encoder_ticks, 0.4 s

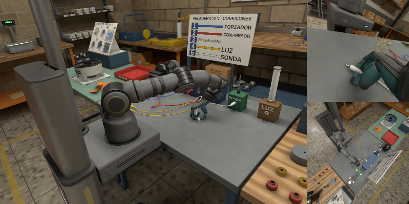R joints 31 80 46 51 147 -104 62, 454 -79 -3, -30 -27 -92, -67 75 0, 3, tips 15 26 90, 16 48 91, 5 36 61. Torso joints 553. Base. Camera -266 -611 573, 56 69 -46, 74 -67 -9
2398,2960,2576,2629,3724,869,2751,3,15,26,90,16,48,91,5,36,61,553,0,0,2048

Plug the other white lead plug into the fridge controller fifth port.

2399,2942,2582,2637,3727,857,2750,0,15,30,88,15,46,90,5,36,57,554,0,0,2048
